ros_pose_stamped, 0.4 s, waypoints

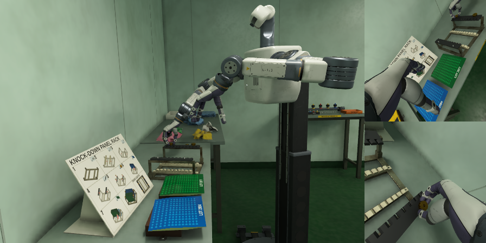R 513 -308 950, -1 1 -100, 100 -9 -1, 18, tips 15 29 124, 24 63 125, 6 63 125, -10 43 56, -22 42 51. L 476 295 1175, 0 -1 -100, -64 77 -1, 96, tips 15 12 123, 21 -106 124, 4 -106 125, -13 -107 122, -28 -104 102. Base. Camera 816 1234 1336, -24 -96 -16, -97 25 -5
right_pose: {position: {x: 0.5131, y: -0.3077, z: 0.9502}, orientation: {x: -0.738, y: -0.675, z: 0.000, w: 0.006}}
right_gripper: {position: 0.0184}
right_thumb: {thumb_x: 0.0150, thumb_y: 0.0294, thumb_z: 0.1242}
right_index: {index_x: 0.0238, index_y: 0.0626, index_z: 0.1252}
right_middle: {middle_x: 0.0061, middle_y: 0.0631, middle_z: 0.1254}
right_ring: {ring_x: -0.0097, ring_y: 0.0428, ring_z: 0.0559}
right_little: {little_x: -0.0219, little_y: 0.0420, little_z: 0.0507}
left_pose: {position: {x: 0.4755, y: 0.2946, z: 1.1745}, orientation: {x: 0.340, y: -0.940, z: 0.003, w: 0.000}}
left_gripper: {position: 0.0960}
left_thumb: {thumb_x: 0.0151, thumb_y: 0.0120, thumb_z: 0.1231}
left_index: {index_x: 0.0211, index_y: -0.1057, index_z: 0.1242}
left_middle: {middle_x: 0.0040, middle_y: -0.1062, middle_z: 0.1253}
left_ring: {ring_x: -0.0125, ring_y: -0.1069, ring_z: 0.1215}
left_little: {little_x: -0.0281, little_y: -0.1044, little_z: 0.1022}
base: {forward: 0.0000, left: 0.0000, turn_left: 0.000}

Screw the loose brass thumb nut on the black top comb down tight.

right_pose: {position: {x: 0.5152, y: -0.3087, z: 0.9503}, orientation: {x: -0.967, y: -0.254, z: -0.001, w: 0.005}}
right_gripper: {position: 0.0039}
right_thumb: {thumb_x: 0.0159, thumb_y: 0.0430, thumb_z: 0.1203}
right_index: {index_x: 0.0226, index_y: 0.0569, index_z: 0.1231}
right_middle: {middle_x: 0.0063, middle_y: 0.0565, middle_z: 0.1224}
right_ring: {ring_x: -0.0099, ring_y: 0.0422, ring_z: 0.0562}
right_little: {little_x: -0.0213, little_y: 0.0413, little_z: 0.0513}
left_pose: {position: {x: 0.4766, y: 0.2942, z: 1.1741}, orientation: {x: 0.340, y: -0.940, z: 0.003, w: 0.000}}
base: {forward: 0.0000, left: -0.0001, turn_left: 0.000}
